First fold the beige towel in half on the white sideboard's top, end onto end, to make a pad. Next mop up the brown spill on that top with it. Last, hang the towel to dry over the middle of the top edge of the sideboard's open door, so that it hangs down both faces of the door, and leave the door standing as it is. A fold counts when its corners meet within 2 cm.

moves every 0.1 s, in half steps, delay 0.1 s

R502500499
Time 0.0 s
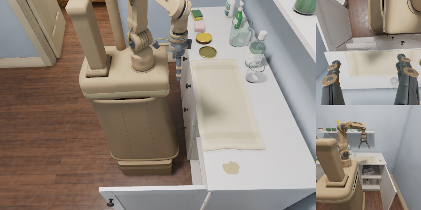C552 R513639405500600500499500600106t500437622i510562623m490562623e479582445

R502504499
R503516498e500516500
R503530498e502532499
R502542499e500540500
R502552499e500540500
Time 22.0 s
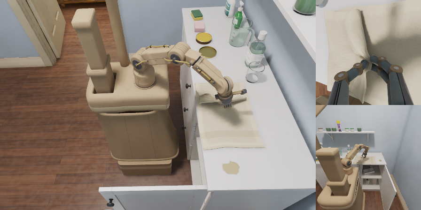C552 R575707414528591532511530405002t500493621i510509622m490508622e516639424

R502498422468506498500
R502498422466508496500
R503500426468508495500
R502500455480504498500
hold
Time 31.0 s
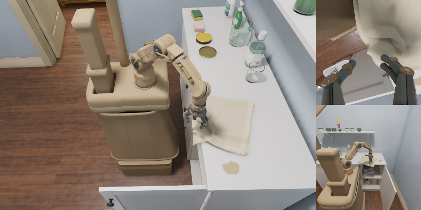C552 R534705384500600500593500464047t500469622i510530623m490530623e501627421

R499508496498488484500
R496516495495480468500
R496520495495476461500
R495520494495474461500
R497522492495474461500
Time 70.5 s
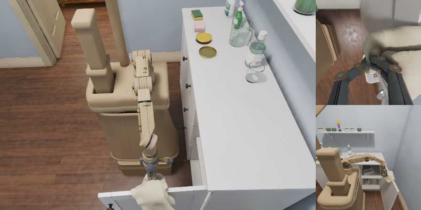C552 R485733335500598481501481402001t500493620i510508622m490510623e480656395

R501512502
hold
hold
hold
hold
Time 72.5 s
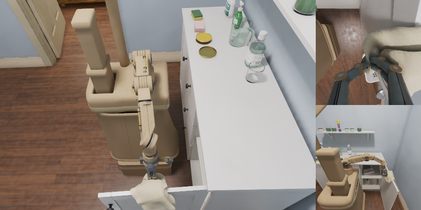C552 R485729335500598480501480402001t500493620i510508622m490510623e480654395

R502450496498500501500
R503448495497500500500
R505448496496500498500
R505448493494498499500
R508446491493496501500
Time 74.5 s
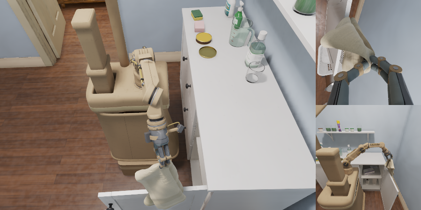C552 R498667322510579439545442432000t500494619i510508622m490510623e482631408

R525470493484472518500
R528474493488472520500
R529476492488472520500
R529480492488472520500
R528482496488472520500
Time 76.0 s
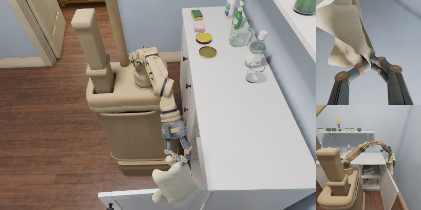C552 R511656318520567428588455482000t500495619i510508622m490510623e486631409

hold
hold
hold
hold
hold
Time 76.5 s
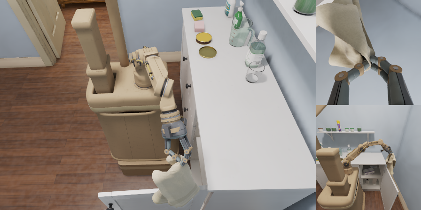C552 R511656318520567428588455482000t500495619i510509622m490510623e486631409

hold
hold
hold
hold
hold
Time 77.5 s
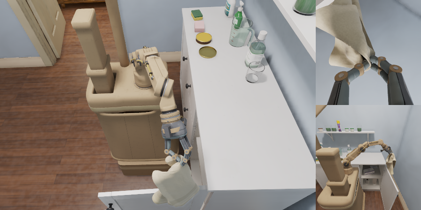C552 R511656318520567428588455482000t500495619i510509622m490510623e486631409

hold
R514486512498492504500
R527472524496486508500
R532466528493486508500
R532468528495486507500
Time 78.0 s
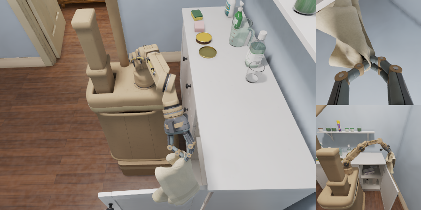C552 R516651322522566428590459490000t500495619i510509622m490510623e487628412

R535472528495484507500
R539476530496482508500
R543480532494474515500
R546484532490466523500
R551490536490460526500
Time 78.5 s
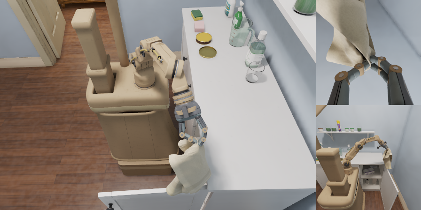C552 R525645329529565430594468509000t500496619i510509622m490510623e489625416

R554494539491460527500i500481490
R555498538491460527500
R555500538490460526500
R553504537491460525500
R548508538493460526500
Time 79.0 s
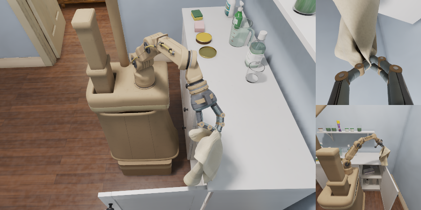C552 R540644340537567436589494545000t500496619i510509622m490510623e493624419

R545512538493462526500
R543516538494462525500
R541522539496462524500
R538526539496462524500m500480489
R534530540497464525500
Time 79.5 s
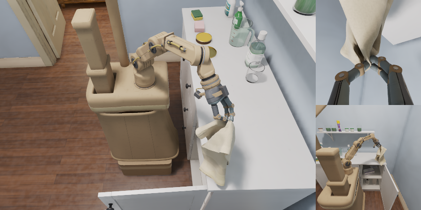C552 R552649351541573446566517573000t500496618i510509622m490510623e497624421

R532532541499468524500
R529536540506476518500
R526542543512486516500
R524546543514490514500
R521548542516492513500
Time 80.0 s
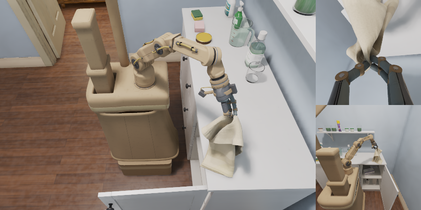C552 R560659362538583459544523587000t500496618i510509622m490510623e502627422

R519548544517492515500
R519548546517490515500
R518548545517490515500
R516548546517492515500
R517548548514492514500
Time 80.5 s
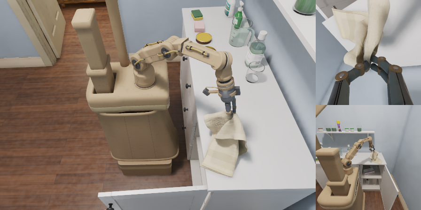C552 R565673375528593475534515593000t500496618i510509622m490510623e508631422

R516546549511490514500
R514544550510492513500
R513544551510492513500
R514544553510492513500
R515544552512492511500
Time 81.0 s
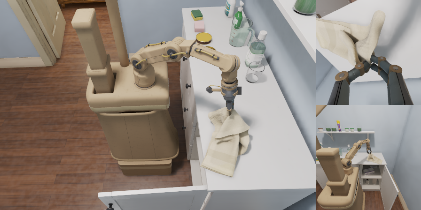C552 R569686390517598487524509597000t500496618i510509622m490509623e514635426

R514542550513492513500
R511538550510492513500
R513536551507492512500
R511534553504492512500
R509532554497492510500
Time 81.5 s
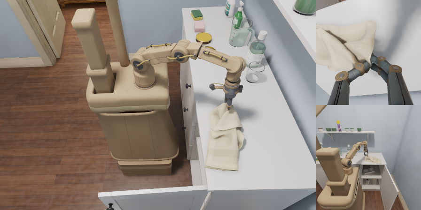C552 R572696403507600495517504598000t500496618i510509622m490509623e519640429

R509530557492492506500
R509526559488494504500
R508524558487494506500
R508522558487492506500
R508522558487492506500
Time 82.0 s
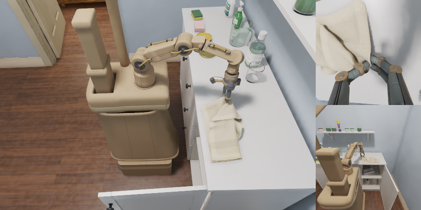C552 R574704419501599485511515598000t500496618i510509622m490509623e522639438

R505520555487494506500
R505518552485494504500
R504516547486494501500
R503514546486494501500
R504510543486494501500
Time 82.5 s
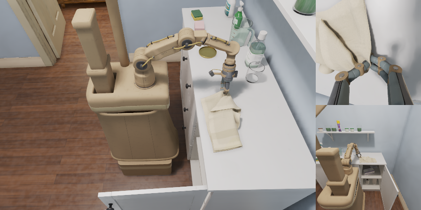C552 R576709434499596471504529595000t500496619i510509622m490509623e525640450

R502508542483494501500
R502510542483494501500
R501508540484494500500
R500506523
hold
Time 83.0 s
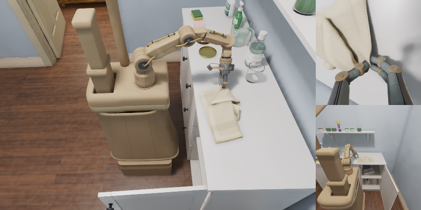C552 R576711445501590456499544590000t500496619i510508622m490509623e526644460

R500500497
hold
hold
hold
hold
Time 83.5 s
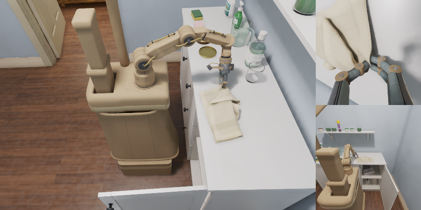C552 R576711445501590456499544590000t500496619i510508622m490509623e526644460

hold
hold
Rt500516490i500483491m500482491
R499500498t500507497i500491496m500490496
Rt500495502i500501500m500500499
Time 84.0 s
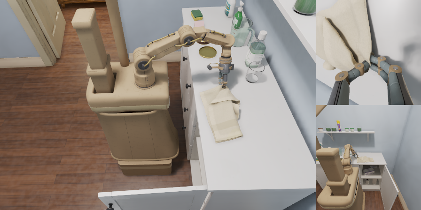C552 R576711445501590456499544590000t500496619i510508622m490509623e526644460

Rt500491503i500504501m500503500
R500500497t500490503i500505501
Rt500492502m500502500
Rt500492501i500506500m500505500
R499502498i500506500m500506500
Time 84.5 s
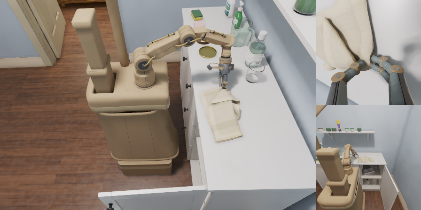C552 R576711445501590456499544590013t500485622i510513623m490513623e526644460

hold
hold
hold
hold
Rt500495500i500505500m500505500
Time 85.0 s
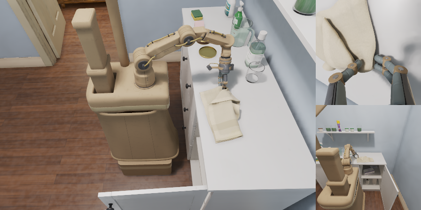C552 R576711445501590456499544590023t500481622i510518623m490518623e526644460

Rt500494500i500506500m500506500
R500502497
hold
hold
hold
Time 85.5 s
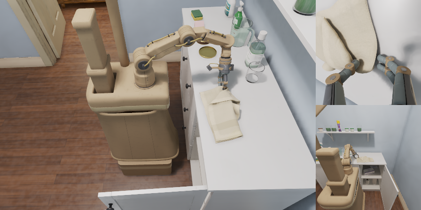C552 R576712445500590456499544590034t500475622i510524623m490524623e526644460

R500494503t500496500i500504500m500504500
R500482510
R500472510503500500500t500495500i500505500m500505500
R499464506508500501500t500495500i500505500m500505500
R498458491518500501500m500505500
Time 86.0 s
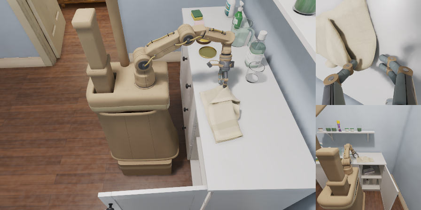C552 R576706447500591459499541591044t500470622i510529623m490529623e525642460

R496452475528500500500t500494500i500506500m500506500
R494460457530500499500t500496500
R493476437524500499500t500496500i500504500
R494492421519500498500m500502500
R492500412516500498500m500502500
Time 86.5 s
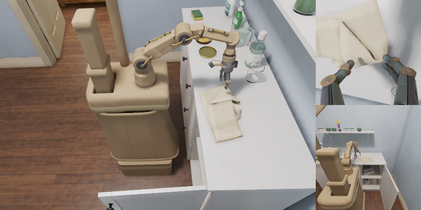C552 R575698437501598480499520598055t500465622i510534623m490534623e522635451

R490504411516500498500t500499500i500502500
R492504409516500498500
R491504408516500498500t500499500m500501500
R491506408515500496500m500501500
R493504429510500497500
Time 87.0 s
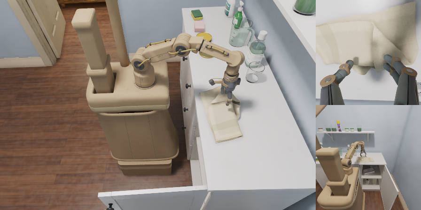C552 R572699412504600496499504600058t500463622i510536623m490536623e520637435

R497502467504500499500
hold
hold
R501500502500500500500
R502500499
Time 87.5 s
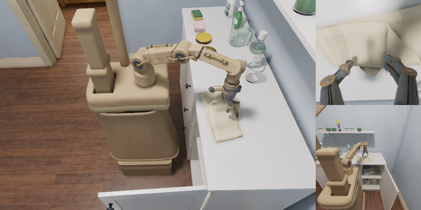C552 R571699406505600500499500600059t500463622i510536623m490536623e520642429

hold
hold
R501528502501500504500
R501556504502500509500
R501558502503500508500
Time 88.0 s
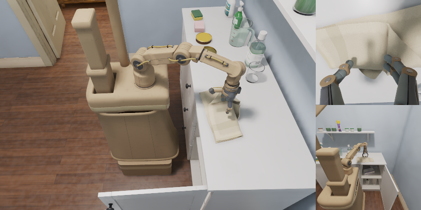C552 R571704406503600501499499600059t500463622i510536623m490536623e521643429

R501548502
R500540500501500502500
R500532500m500501500
R502522499t500499500
hold
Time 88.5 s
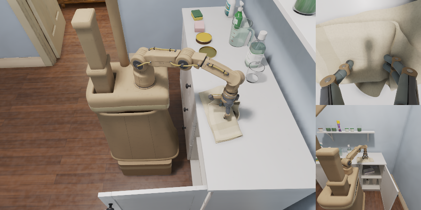C552 R571714407500600502499498600058t500463622i510536623m490535622e524650428

R502512499498500501500i500501500m500502501
hold
Rm500503502
Rt500498500
Rt500502500i500497500m500498501
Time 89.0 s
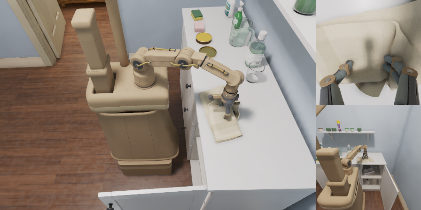C552 R571714407501600502499498600058t500463622i510536623m490535623e524649428

Rt500504500m500496500
Rt500513498i500490499m500490499
Rt500521496i500484498m500484498
Rt500525494i500480497m500480497
Rt500524493i500478496m500478496
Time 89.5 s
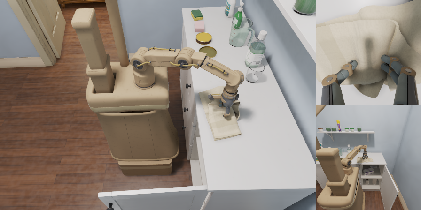C552 R571714407501600502499498600039t500475620i510529622m490529621e524649428

Rt500518495i500481496m500481497
Rt500510498i500486498
Rt500505500m500490499
Rt500503500i500492499m500492500
Rt500505499i500491498m500491499
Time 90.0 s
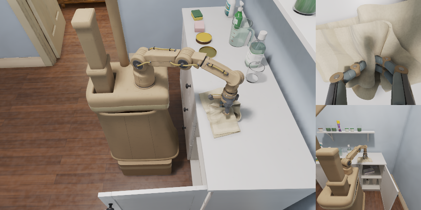C552 R571714407500600502499498600013t500489618i510516621m490516620e524650428

Rt500514494i500485495m500484496
Rt500516492i500483494m500483494
Rt500517491i500483493m500482493
Rt500517491i500483493m500483494
Ri500483493
Rt500517491
Rm500483494
Ri500483493
Rt500518490i500482493
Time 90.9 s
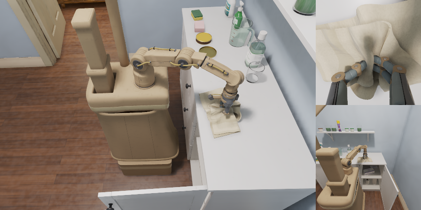C552 R571714407500600502499498600007t500491619i510513621m490512621e524650428

Rm500483493
hold
hold
R501492494
R501472494497500500500
R501462494496500498500t500518490i500483493m500483493
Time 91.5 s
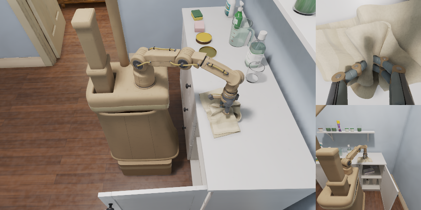C552 R571713407500600502499498600006t500491619i510512621m490511621e524649428

R500456497498500497500
R499452496498500497500t500519490
R498452494496500498500m500483492
R497452492498500497500t500520489i500483492
R497450490498504497500
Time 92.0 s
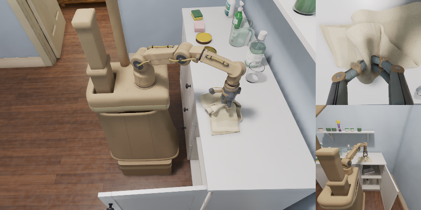C552 R571700406503600499499501600005t500491619i510511621m490510621e521642429

R496450485499522493500
R495450481498538488500
R493448478499546486500
R493448478499548486500
R493454478499548486500
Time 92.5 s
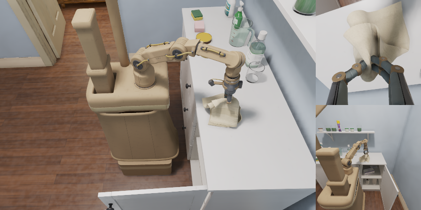C552 R570687402511599496523502597005t500491619i510510621m490510621e517636429

R493460475499548486500
R493464472499548486500
R492468471502550486500
R490474467506554485500
R488478466510558484500
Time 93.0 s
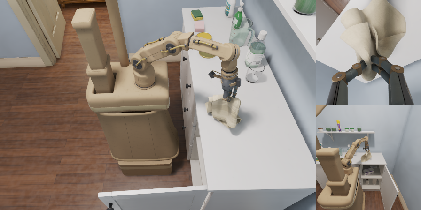C552 R567675394522597488568494573005t500491619i510510621m490510621e510629428

R489482463510560484500
R489484460509562483500
R488488459509562483500
R488492459510560484500
R489494460512560483500
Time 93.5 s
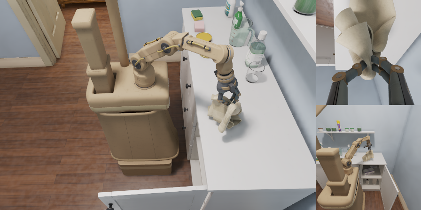C552 R564671383528594482594476524004t500491619i510510621m490510621e507628425

R489496460512560483500
R489496460510560484500
R489496463510560484500m500482492
R489496463509560483500
R490494462509560483500
